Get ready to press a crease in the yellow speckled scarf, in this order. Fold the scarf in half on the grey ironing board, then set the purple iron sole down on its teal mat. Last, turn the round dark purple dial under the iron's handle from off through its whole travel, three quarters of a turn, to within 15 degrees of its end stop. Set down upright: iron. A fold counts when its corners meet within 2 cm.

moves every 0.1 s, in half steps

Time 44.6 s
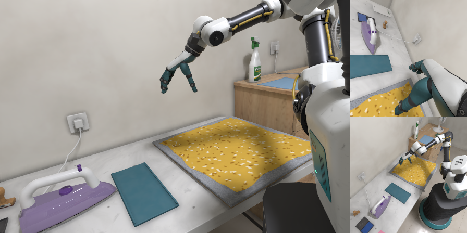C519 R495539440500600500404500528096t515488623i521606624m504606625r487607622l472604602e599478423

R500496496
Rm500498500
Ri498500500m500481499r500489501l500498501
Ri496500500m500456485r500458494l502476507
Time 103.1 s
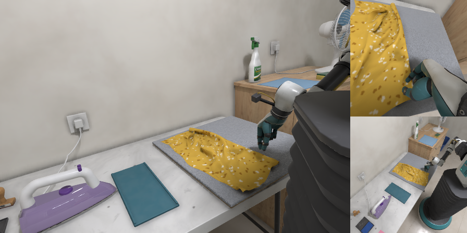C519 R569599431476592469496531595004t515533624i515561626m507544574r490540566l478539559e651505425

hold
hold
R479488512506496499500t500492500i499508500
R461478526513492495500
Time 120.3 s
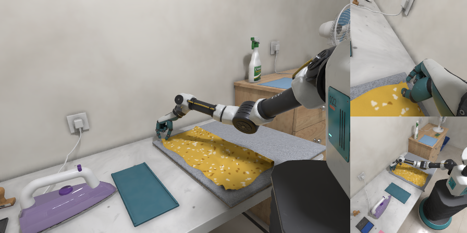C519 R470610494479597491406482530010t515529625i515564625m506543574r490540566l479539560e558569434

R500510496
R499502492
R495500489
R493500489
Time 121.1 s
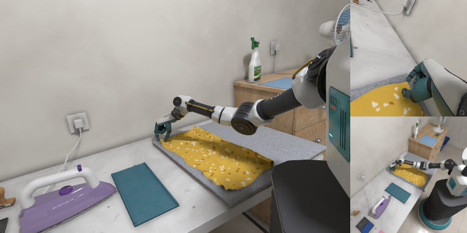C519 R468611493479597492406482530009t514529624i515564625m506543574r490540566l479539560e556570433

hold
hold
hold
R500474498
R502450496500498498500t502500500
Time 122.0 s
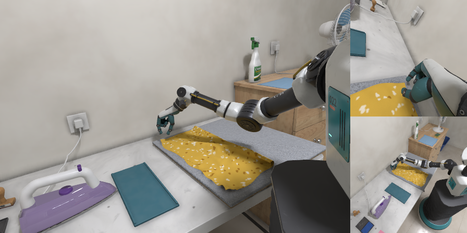C519 R474600489484599495402485512009t516529624i515564625m506543574r490540566l479539560e562569437

R550486461511458491500t499500500
R548490458511458491500
R546490458511458493500
R546492456511458493500
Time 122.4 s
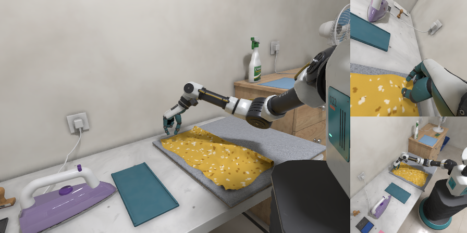C519 R483599482490600499402490484009t515530624i515564625m506543574r490540566l479539560e572569440

R548492456509456493500
R549492454509456493500
R548492456509458493500
R549492454507458493500
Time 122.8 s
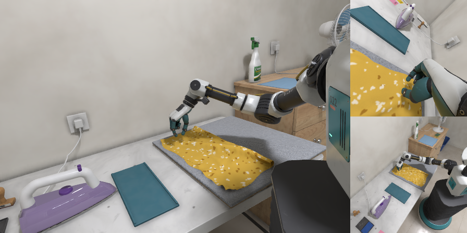C519 R491598476494600503408496460009t515530624i515564625m506543574r490540566l479539560e581566443

R549490454505458492500
R549488454505458492500
R553488455505456492500
R553488455503456492500
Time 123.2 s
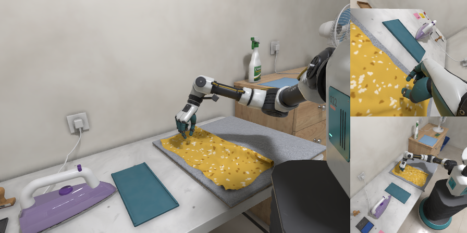C519 R502597466498600507426503433009t515530624i515564625m506543574r490540566l479539560e588562446

R554488457501456492500
R554488457499458492500
R557492453497458492500
R557494451495458493500
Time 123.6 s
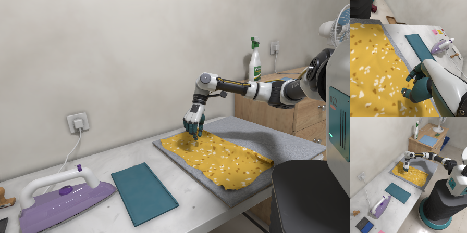C519 R513596458501600506448506415009t515529624i515564625m506543574r490540566l479539560e595555449

R557498451493458493500
R559498451489460491500
R563502448485460489500
R567504446483462488500
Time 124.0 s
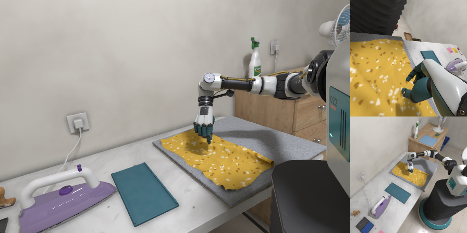C519 R524596449506600500473502404009t515529624i515564625m506543574r490540566l479539560e600548451

R570506444479464488500
R572504445477466486500
R574504445473468483500
R578502445471470483500
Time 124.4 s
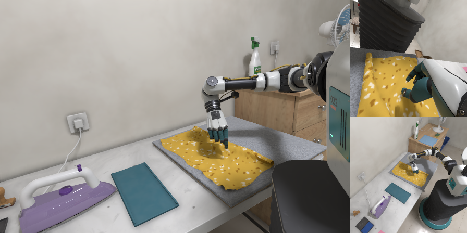C519 R539598438517598488495488401009t515529624i515564625m506543574r490540566l479539560e604542452

R577504447469474483500
R573506449469480483500
R563520454473486487500
R550534463478494494500
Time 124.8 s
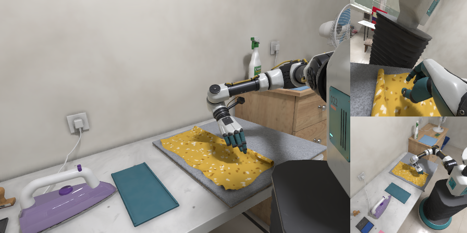C519 R551600430528593474505472404009t515529624i515564625m506543574r490540566l479539560e606537452

R530544477488504499500
R513544491496510504500
R500536498502510504500
R500524500502506504500
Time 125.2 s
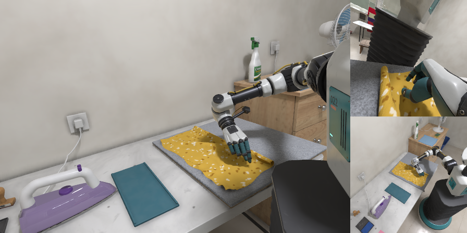C519 R555609427526591468501467406009t515529624i515564625m506543574r490540566l479539560e608540451

R500512498
R500502498
hold
hold
hold
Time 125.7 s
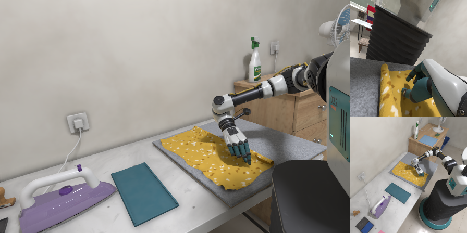C519 R554610427525592468501467406009t515529624i515564625m506543574r490540566l479539560e608541451

hold
hold
hold
R500498500
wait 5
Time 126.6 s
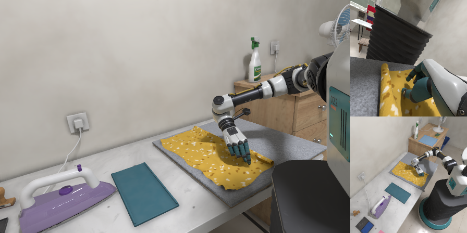C519 R554610427525592469501467405009t515529624i515564625m506543574r490540566l479539560e608542450

R504498498
R508498501
R510498503
R512496503
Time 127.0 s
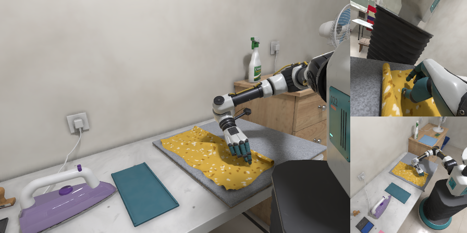C519 R555611428525592469501467405009t515530624i515564625m506543574r490540566l479539560e608540451

R512498501
R512496501
R508498501
Rt501499500
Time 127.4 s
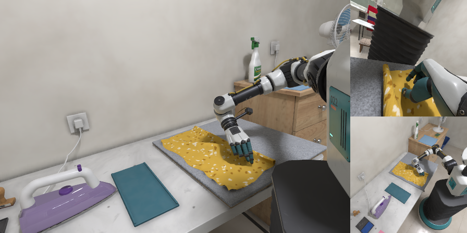C519 R557611429525592468501467405008t515530624i515564625m506543574r490540566l479539560e607535452

hold
hold
hold
R504496500
R506496505t500498501
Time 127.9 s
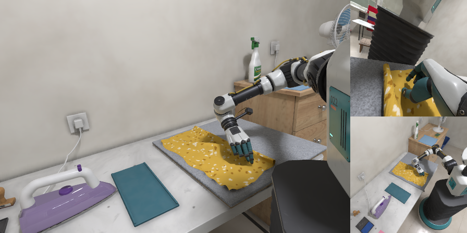C519 R557611429525592468501467405009t515530624i515564625m506543574r490540566l479539560e607535452

R507496509
R507496509
R509496509
R507498507t500498500
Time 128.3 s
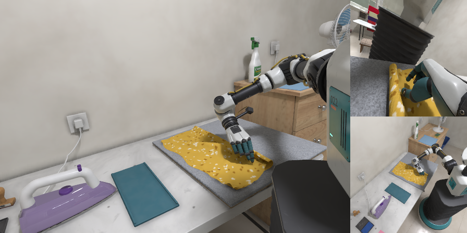C519 R558611431525592468501467406009t515530625i515564625m506543574r490540566l479539560e607532453

R506498505
hold
hold
hold
R502492498
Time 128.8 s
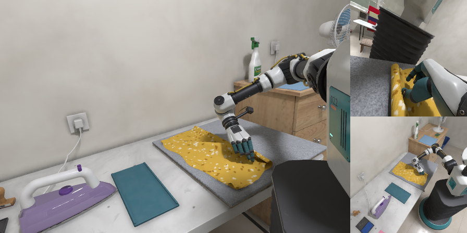C519 R559611432525592468501467406009t515530624i515564625m506543574r490540566l479539560e606531453

R500486498
R493474493500498496500
R483464490501496494500t500501500
R471454485501496494500
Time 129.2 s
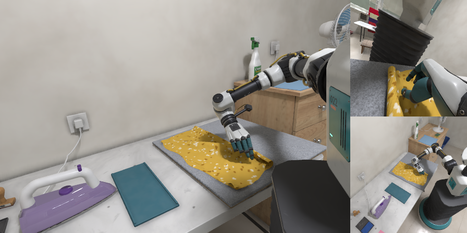C519 R558607431527591469501467405010t515528625i515564625m506543574r490540566l479539560e606531453

R466450481499496494500
R464450480499496494500
R467458483499496494500
R479472488
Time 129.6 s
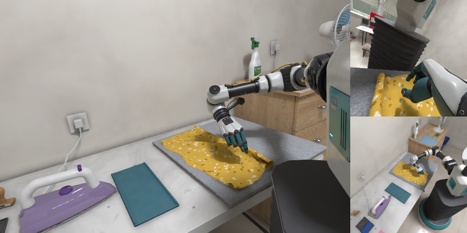C519 R551598428531590469503467406009t515529625i515564625m506543574r490540566l479539560e606541451

hold
hold
hold
hold
R509508495508490503500t500494500i500506500
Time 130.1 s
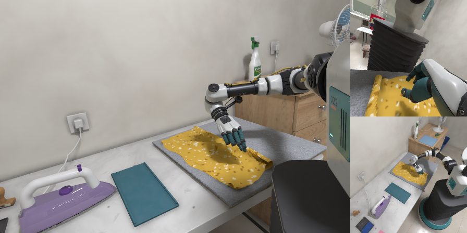C519 R550597427532590469503467406009t515529625i515564625m506543574r490540566l479539560e605544451

R517520494515480508500t500493500i500507500
R525530492521470512500
R529534495523468512500
R530538497519472512500
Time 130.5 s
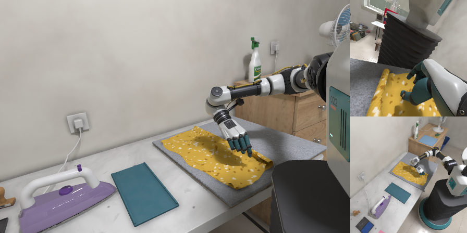C519 R554603427530594485520479404019t515523625i515571625m506543574r490540566l479539560e606542451

R532538503515478508500
R533528511510486499500
R535516515505492492500
R536506520503498486500
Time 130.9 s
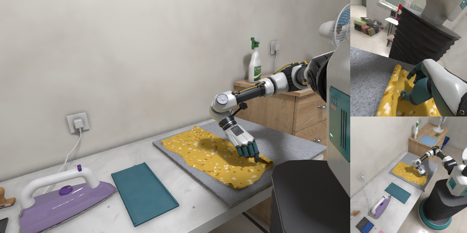C519 R559609429529595495531486406020t515523624i515571625m506543574r490540566l479539560e608539451

R536500522504500484500
R534498521504502482500
R534498519504504482500
R534500519502506482500
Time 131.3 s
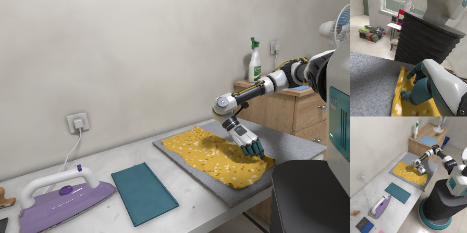C519 R567610434540591497528484405020t515523624i515571625m506543574r490540566l479539560e607535452

R533496517502506482500
R519480510501502486500
R504462502501498490500e483460508
R494450497499496494500e481456508
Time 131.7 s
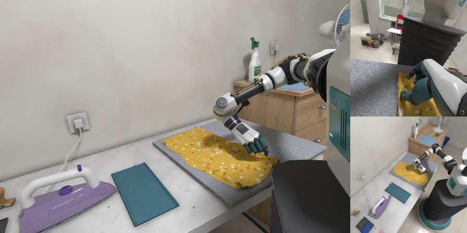C519 R571608437548588497525483405020t515523624i515571625m506543574r490540566l479539560e606530453

R492452495498496496500e483468506
R494468497e494484501
R500486498500498498500e498498500
R502496498e500504500
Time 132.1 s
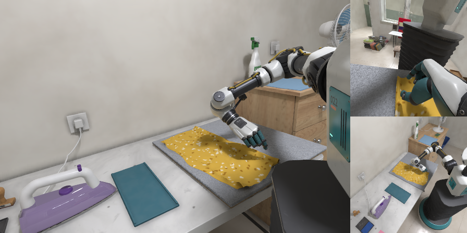C519 R570601437551586497527482405020t515523624i515571625m506543574r490540566l479539560e604526454

Re500502500
hold
hold
R479494508507506507500t500506500i500495500
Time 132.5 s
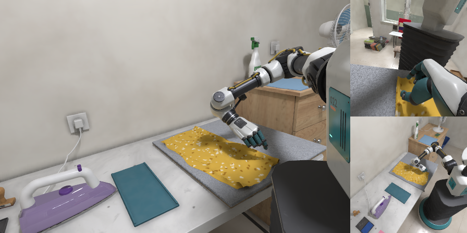C519 R570601437551586498527482405019t515523625i515571625m506543574r490540566l479539560e604526454

R454490520515514515500
R426484533522524524500t500506500i500495500
R414480540526530527500t500503499i500497499
R403480545527536529500t501510497i501490497m500500498r500500498l500500498
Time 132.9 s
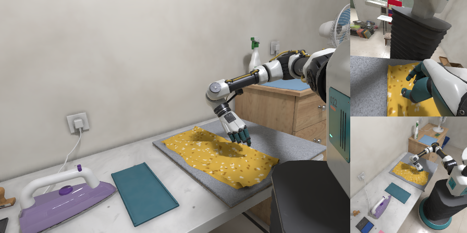C519 R558599442539592502515496401010t515529624i516566625m506543574r490540566l479539560e604528454

R403480549529540529500t500503499i500497499m500501500r500500499l500500499
R407484551527544529500t501507499i501493499m500500498r500500498l500500498
R411486550526546527500t501510497i502490497m500500497r500500497l501500497
R415490548524548524500
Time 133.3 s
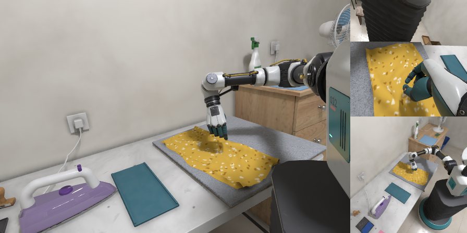C519 R537596453522597510482515403000t516541621i517554622m506543571r490540563l479539557e604537453

R417492548522552522500t499491502i498508502m500500502r500500502l500500502
R421496549516552520500m500500502r500500502l500500502
R425498547512554519500i498509503m500500502r500500502
R427500545510554521500m500500501r500500502l500500501
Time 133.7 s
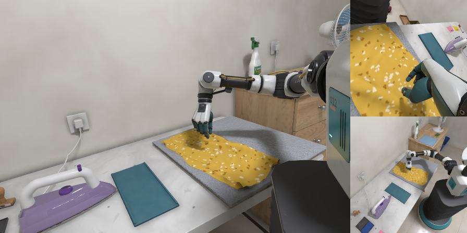C519 R523595461515598513452519414007t515531624i515563625m507543573r490540565l479539558e599547451

R430502543508556521500
R430506541504556518500l500500501
R432508542500556518500
R434508540498556518500
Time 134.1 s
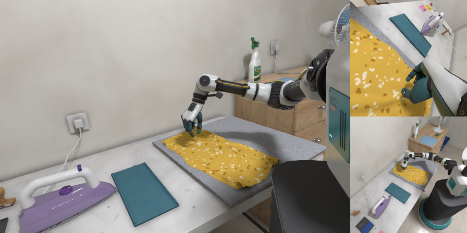C519 R508597471507599511420512442009t515529624i515564625m507543574r490540566l479539559e594556448

R436510540496556518500
R438512540492556517500
R438514540490556517500
R438514538488554517500
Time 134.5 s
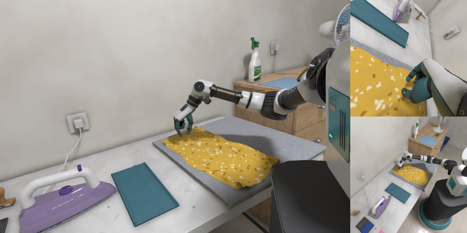C519 R495600479499600503403500474009t515529624i515564625m507543574r490540566l479539559e587564445

R438514538488554517500
R440516536486554517500
R443516533486550517500
R449514527486544517500
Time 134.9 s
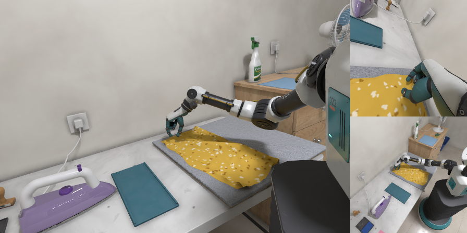C519 R483603485488599495401488509009t515529624i515564625m507543574r490540566l479539559e577570440

R454512524489538515500
R464510517491532511500
R471510511491524509500
R482512504495514506500
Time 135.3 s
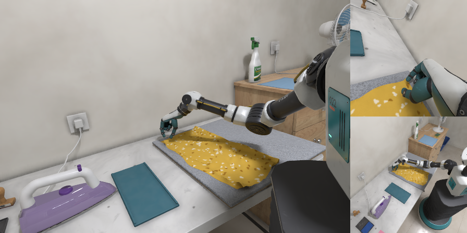C519 R476605489479597491406483529009t515529624i515564625m507543574r490540566l479539559e570573436

R492518501
R498520498
R500518498
R500512498
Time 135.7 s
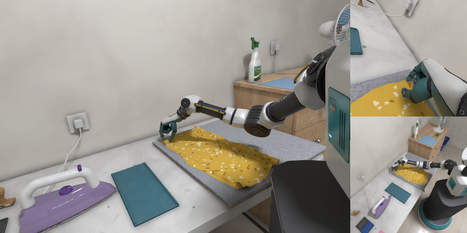C519 R475610489479597491406482530009t515529624i515564625m507543574r490540566l479539559e568574435

R498508498
R498502498
R496498500
R496496504
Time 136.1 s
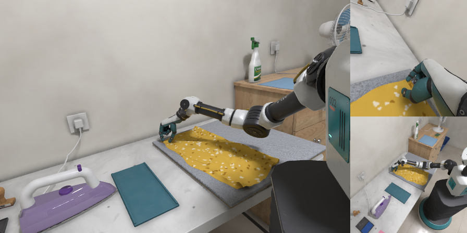C519 R474611489479597491406482529009t515529624i515564625m507543574r490540566l479539559e567575434

R493496505
R491496505
R491494505
R491496505
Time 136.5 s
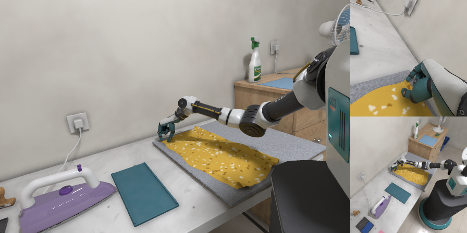C519 R472611491479597491406482529009t515529624i515564625m507543574r490540566l479539559e564574434

R491496505
R493496505
R494496503
hold
